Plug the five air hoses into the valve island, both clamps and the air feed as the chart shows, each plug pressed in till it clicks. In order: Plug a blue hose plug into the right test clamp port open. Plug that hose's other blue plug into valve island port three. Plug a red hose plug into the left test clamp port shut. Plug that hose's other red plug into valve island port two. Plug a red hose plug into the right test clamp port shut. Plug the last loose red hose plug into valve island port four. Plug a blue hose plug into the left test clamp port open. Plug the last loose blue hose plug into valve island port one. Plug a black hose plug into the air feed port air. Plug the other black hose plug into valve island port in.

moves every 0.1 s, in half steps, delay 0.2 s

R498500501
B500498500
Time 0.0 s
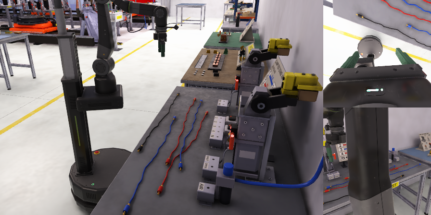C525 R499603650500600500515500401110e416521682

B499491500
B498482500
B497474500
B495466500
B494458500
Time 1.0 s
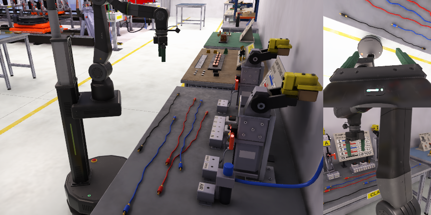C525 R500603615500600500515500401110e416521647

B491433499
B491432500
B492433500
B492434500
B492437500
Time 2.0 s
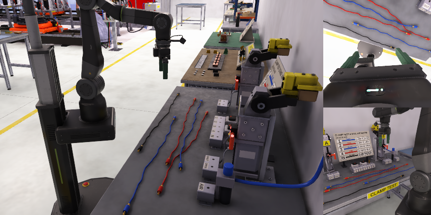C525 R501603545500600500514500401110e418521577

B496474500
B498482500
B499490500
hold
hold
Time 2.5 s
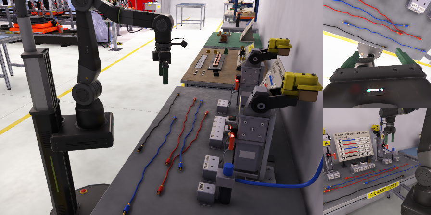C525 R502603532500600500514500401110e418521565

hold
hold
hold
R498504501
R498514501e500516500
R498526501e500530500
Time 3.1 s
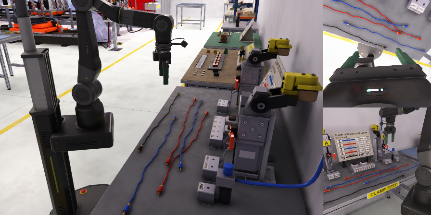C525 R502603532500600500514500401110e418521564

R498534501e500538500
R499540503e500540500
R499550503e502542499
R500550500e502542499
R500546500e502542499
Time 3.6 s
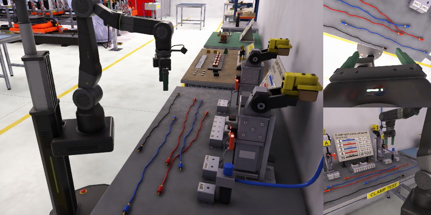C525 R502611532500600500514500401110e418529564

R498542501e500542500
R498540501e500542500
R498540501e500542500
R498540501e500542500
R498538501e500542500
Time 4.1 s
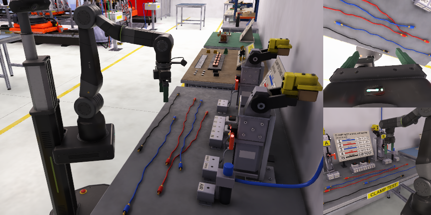C525 R502624532500600500514500401110e419541564

R498538501e500542500
R498540501e500542500
R500542500e500542500
R500544500e502542499
R498540501e500540500
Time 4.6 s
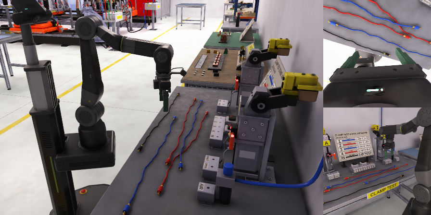C525 R502637532500600500514500401110e419555564

R498536501e498540501
R498538501e500540500
R500540500e500540500
R500538500e500540500
R498534501e498540501
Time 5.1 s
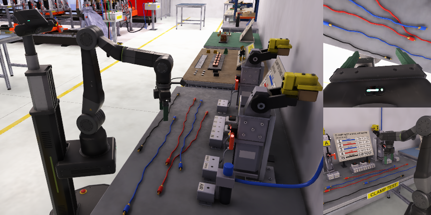C525 R502647532500600500514500401110e418564564

R498528501e496540500
R498518501e498528501
Re500512500
hold
hold
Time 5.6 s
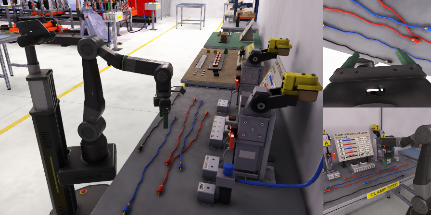C525 R502656532500600500514500401110e418574564

R503500489498492505460
R510496476497482511460
R513494465496474514460
R514494460495470516500
R515496457494468517460
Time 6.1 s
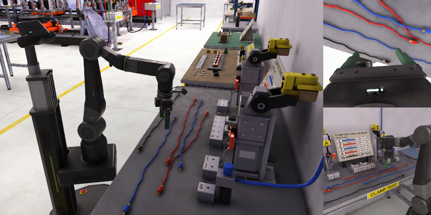C525 R503655529495600498524500403109e424575563

R515496457492466518462
R514496458489468517500
R515500457489468517500
R515502457488468516500
R515502457487468514500
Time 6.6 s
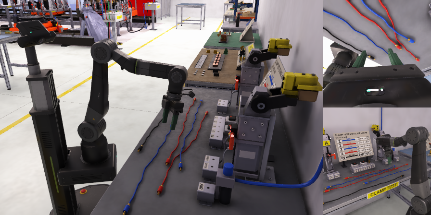C525 R507654518481598489550500413053e435578560

R514504458487466514500
R514506458487466514500
R514508458484468513500
R514508458483468511500
R514512458482468510500
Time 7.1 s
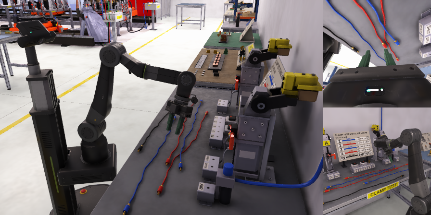C525 R512655505473591469576501436040e446581557

R513512457482468508500
R513514457482466508500
R514516458482466508500
R515518457482468505500
R514518460481468503500
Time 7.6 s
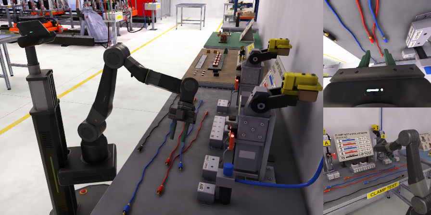C525 R516659492478582447593500462040e449583556

R510518465483472502500
R510516472487476501500
R505510481491484500500
R501504490494492501500
R500502496496496500500
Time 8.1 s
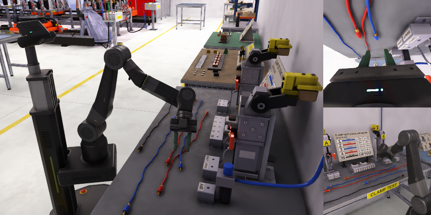C525 R520664483491573432599500486040e449583555

R499500498
hold
hold
hold
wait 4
R496498502
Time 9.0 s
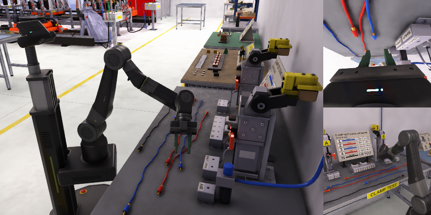C525 R520665481493571430600500490040e449583555

R496498502500498500500
hold
hold
R495516498499500498486
R491534496499498498500
R491546496500496500500
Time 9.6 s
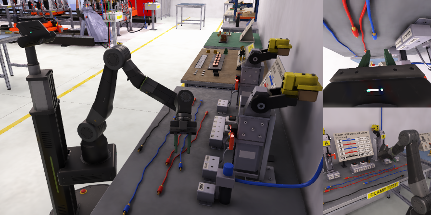C525 R520665481494571429600500491040e449583555

R494548497
R495544498
R497534499
R498520501
R498510501
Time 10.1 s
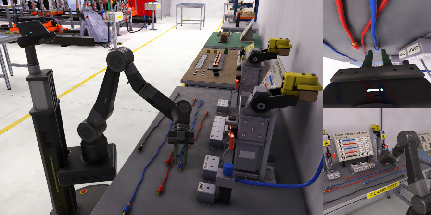C525 R519678480495571429600500493026e452585553

hold
hold
R498498501500498500474
hold
hold
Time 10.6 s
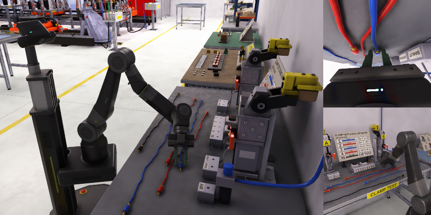C525 R519680480495571429600500494026e454586552

hold
hold
hold
R496472502508506498500
R498444501517512498500
R498426501521518497500
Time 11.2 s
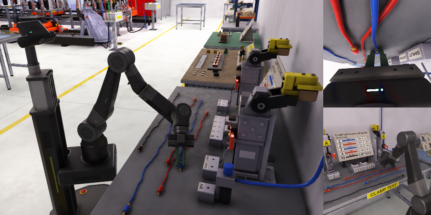C525 R519679480495571430600500493014e454586552

R503422501525524495500
R504432500527526494500
R507448496525526495500
R510460497524528494500
R511466496523530492500
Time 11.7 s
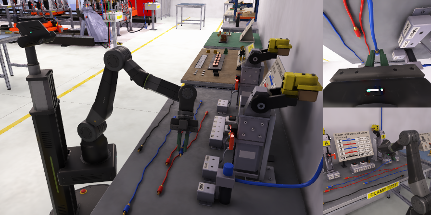C525 R520661480487585449596499473014e450584552

R511470496520530491500
R511470496519528489500
R510468497520528487500
R510468497520530487500
R510470497520530487500
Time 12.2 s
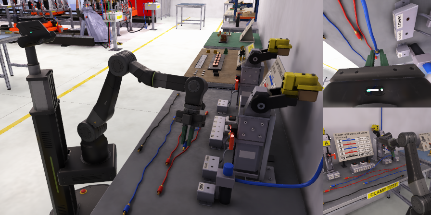C525 R523652478484595473585499448014e456588545

R510470497519528485500
R510468497516528484500
R510470497515530482500
R511470496514530481500
R511470496514528481500
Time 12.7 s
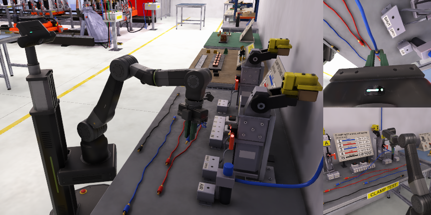C525 R527643477494600495565500424014e458591538

R511472496514528481500
R511474496512528480500
R511478496511528478500
R512480498510530476500
R513484495508530477500
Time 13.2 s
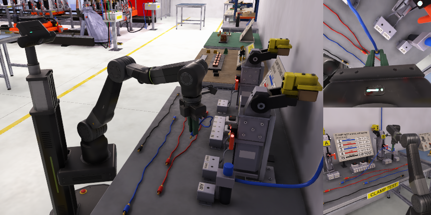C525 R531637476511599506545500410014e457591535

R515488494508528477500
R515496494505528477500
R517500493504528475500
R518506492503528476500
R520514491503528476500
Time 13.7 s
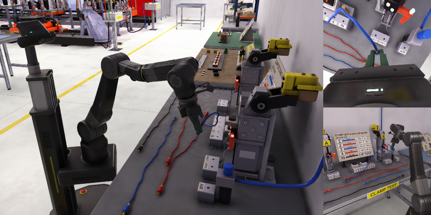C525 R535635474534594506518500402014e450588536

R520524491500528475500
R521530488498530476500
R525538488498530476500
R525542488497528474500
R524546489494526476500
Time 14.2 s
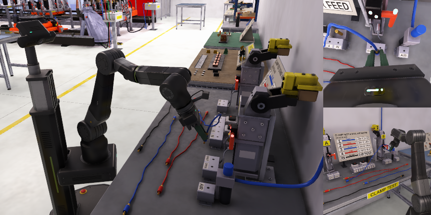C525 R543642470557582493487500401014e444584540

R522550490494524481500
R517552493497518486500
R510552497497510490500
R504540500497504495500
R501524502
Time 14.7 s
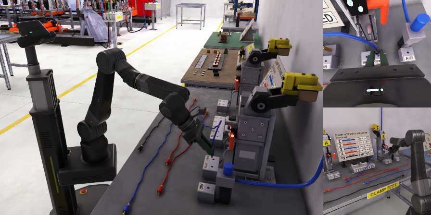C525 R548657467567571478469500405014e445584541

R496510502
R496504502
hold
R499498503
hold
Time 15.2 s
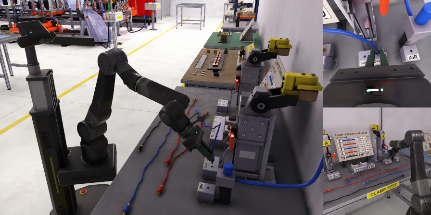C525 R548661467567570477468500405014e446585540

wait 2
R498508501501500502500
R500518500502500504500
R500520500502500504500
R499518503
R497516504
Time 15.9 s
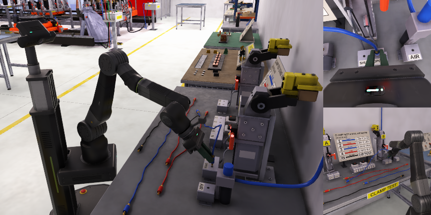C525 R548663467566572478468500405014e447585540

R499518503501500502500
R499522503502500504500
R499524503503500505500
R499530503504500507500
R499534503
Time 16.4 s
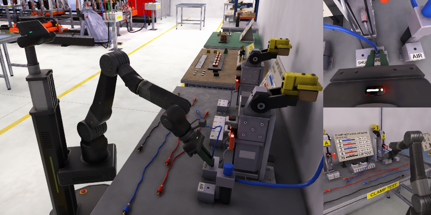C525 R548666467566572478468500405014e448586539

R499530503
R499524503
R499514503502500504500
R497504504501500502500
R497498504500500500500
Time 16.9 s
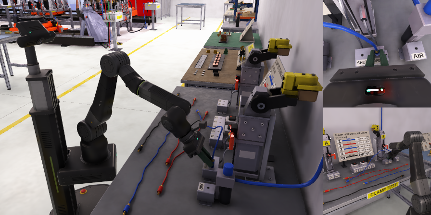C525 R549668467565573478468500405014e449587538

R497494504
hold
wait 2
R497494504499500498512
hold
hold
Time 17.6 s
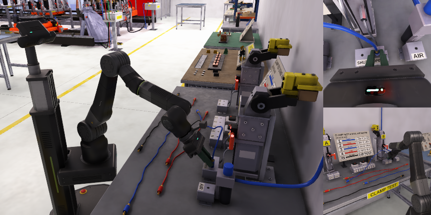C525 R549668467565573478468500405014e449586539

hold
hold
hold
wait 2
R481478506503500505500
R463458516504500511513
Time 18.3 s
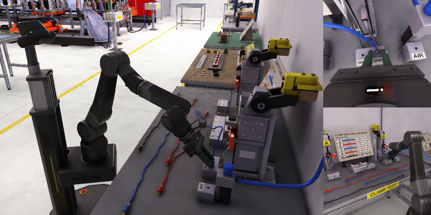C525 R548667467565572478468500405026e449586539

R452442533506504519500
R451442552510508526500
R471456571511514528500
R494478588513520527500
R506492597513522527500
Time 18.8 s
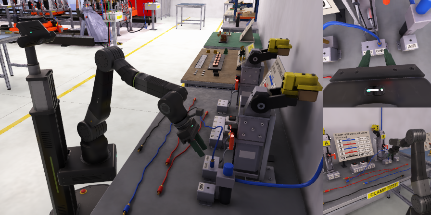C525 R539656474554582480465500406039e441582545

R509494600512522525500
R511494599514524525500
R511496599515524524500
R511496599517522523500
R509496600519522522500
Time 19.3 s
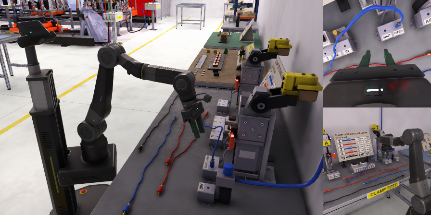C525 R540653499528594482446500416039e444581554

R509500600519522522500
R511504599521522521500
R510504597522524520500
R510506597522524520500
R511508599524522519500
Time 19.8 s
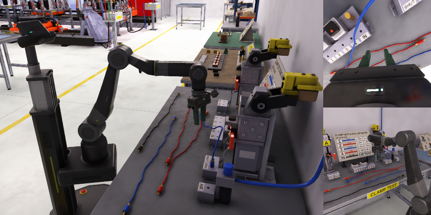C525 R543652526505600494429500429039e453584559

R511510599525522516500
R508512598525524516500
R509514600527524515500
R511516599527522512500
R510516597526522511500
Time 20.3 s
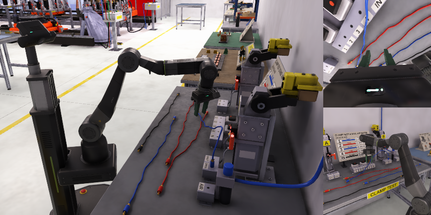C525 R547655556488598519414499449039e464590565

R511518599528524510500
R511518599528524510500
R511520599530524509500
R511520599529524507500
R509520595528524505500
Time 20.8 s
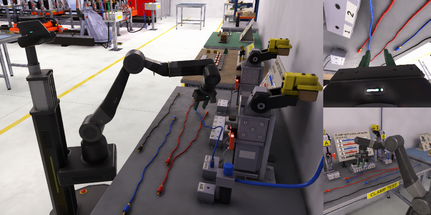C525 R550660580485590542406499467039e467592568

R510520593529522502500
R509516578526518502500
R508512560519516501500
R506508540513512499500
R502504524509506500500
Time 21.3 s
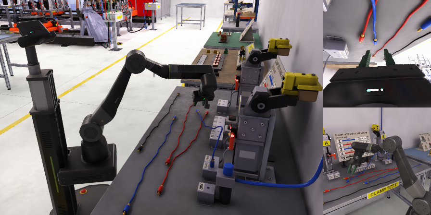C525 R553666607492574566401500488039e468593572

R500502512
R500500504502502499500
hold
R498498501
hold
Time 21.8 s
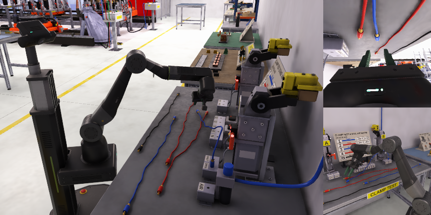C525 R554667612495571570400500493039e468593573

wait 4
R499498498
hold
hold
hold
R495522498496502500486
R491546496491502500500
R492552498493502499500
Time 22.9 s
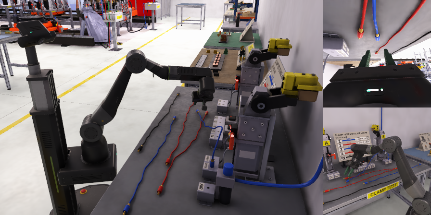C525 R554668612495571570400500493039e468593573

R496546500
R497532499497500499500
R499516498
hold
hold
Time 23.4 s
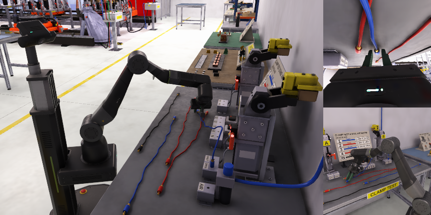C525 R553679611496574567400500494025e470595574

R497498499500500500474
hold
hold
hold
hold
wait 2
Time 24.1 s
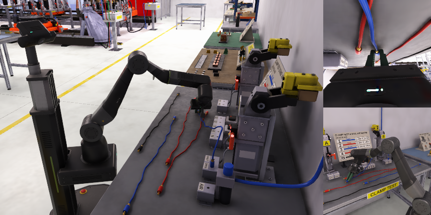C525 R553680611496574567400500494014e470595574

hold
R498472501493496499500
R500444500483492498500
R499424494476488497500
R499418487473482497500
R503426476470478496500
R504444466471476493500
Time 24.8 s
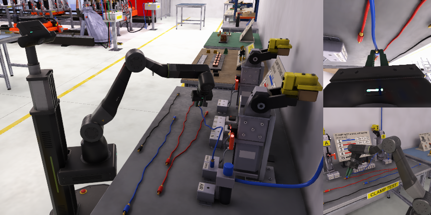C525 R553667610493583555401500487014e467593576

R506456460473476492500
R505460456473476492500
R505462456473474492500
R505464456474474489500
R505464456474476487500
